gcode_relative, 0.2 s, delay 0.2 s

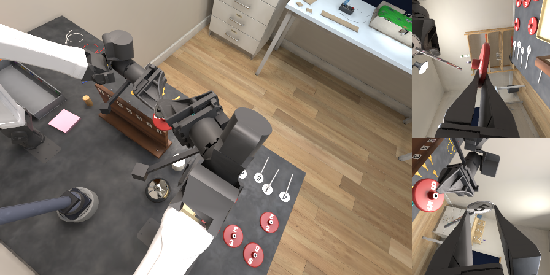R 277 -133 354, 48 85 -23, -14 33 93, 39. L 322 -71 236, -5 -100 -5, 30 4 -95, 8. Camera 109 -286 695, 44 12 -89, 54 -82 15

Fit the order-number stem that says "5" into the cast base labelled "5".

T1 G91 G1 X-2.7 Y5.9 Z4.6 A3.3 B7.0 C1.6 S28.5
T2 G91 G1 X0.0 Y0.0 Z0.0 A0.0 B0.0 C0.0 S0.0
